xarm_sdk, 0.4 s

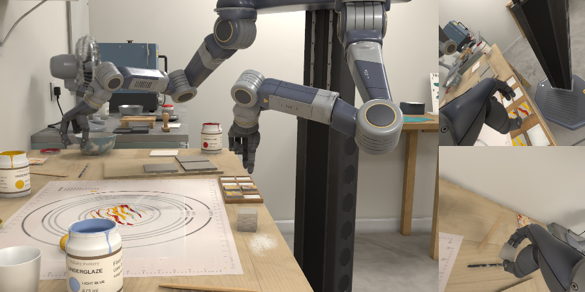R 448 -530 952, 0 -1 -100, 43 -90 1, 33, tips 15 23 124, 23 72 125, 6 72 125, -10 43 56, -22 42 51. L 242 -1 935, 0 0 -100, 69 73 0, 46, tips 15 -16 124, 23 -77 126, 7 -77 125, -10 -40 66, -21 -39 60. Base. Camera 1186 841 1206, -69 -70 -17, -71 70 0
right.set_servo_cartesian([447.5, -529.9, 951.6, 179.2, 0.2, 25.7])
right.set_gripper_position(295)
right.move_thumb(14.7, 23.3, 124.1)
right.move_index(23.2, 71.6, 125.5)
right.move_middle(6.2, 71.7, 125.2)
right.move_ring(-10.0, 42.9, 55.8)
right.move_little(-22.0, 42.0, 50.9)
left.set_servo_cartesian([242.2, -1.4, 935.2, 180.0, 0.2, 136.5])
left.set_gripper_position(407)
left.move_thumb(14.6, -16.2, 124.3)
left.move_index(23.2, -77.4, 125.6)
left.move_middle(6.6, -77.0, 125.4)
left.move_ring(-9.9, -39.8, 65.9)
left.move_little(-21.4, -38.6, 59.8)
base.move(0.0, 0.0, 0.0)

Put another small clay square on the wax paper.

right.set_servo_cartesian([469.6, -442.3, 948.1, 179.8, 0.1, 43.1])
right.set_gripper_position(166)
right.move_thumb(15.2, 36.4, 121.1)
right.move_index(22.5, 64.5, 124.2)
right.move_middle(6.0, 65.3, 123.7)
right.move_ring(-10.3, 42.3, 56.0)
right.move_little(-21.6, 42.0, 50.8)
left.set_servo_cartesian([242.4, -1.5, 935.4, 180.0, 0.2, 136.5])
left.set_gripper_position(408)
left.move_thumb(14.8, -16.2, 124.3)
left.move_index(23.2, -77.6, 125.6)
left.move_middle(6.6, -77.2, 125.5)
left.move_ring(-9.9, -39.8, 65.8)
left.move_little(-20.9, -39.1, 59.5)
base.move(-0.1, 0.1, 0.0)
